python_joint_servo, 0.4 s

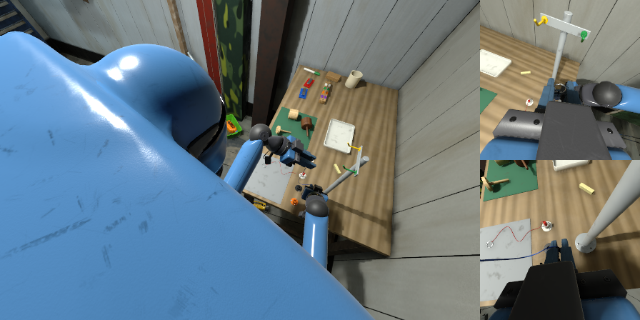R joints -39 7 80 -10 -43 14, 526 108 107, 62 34 -71, 49 -87 0, 9. L joints 22 -8 128 57 -87 -53, 471 169 332, 59 -67 -45, -74 -68 3, 24. Torso joints 810. Base. Camera 68 54 919, 29 40 -87, 82 -58 0
right.servo_j([-0.675, 0.121, 1.399, -0.170, -0.751, 0.237])
right.gripper.move(0.009)
left.servo_j([0.376, -0.148, 2.229, 0.994, -1.525, -0.925])
left.gripper.move(0.024)
torso.move(0.810)
base.move(0.000, 0.000, 0.000)

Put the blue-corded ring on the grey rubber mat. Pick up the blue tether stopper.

right.servo_j([-0.704, 0.156, 1.339, -0.203, -0.732, 0.285])
right.gripper.move(0.000)
left.servo_j([0.406, -0.236, 2.241, 0.740, -1.482, -0.859])
left.gripper.move(0.000)
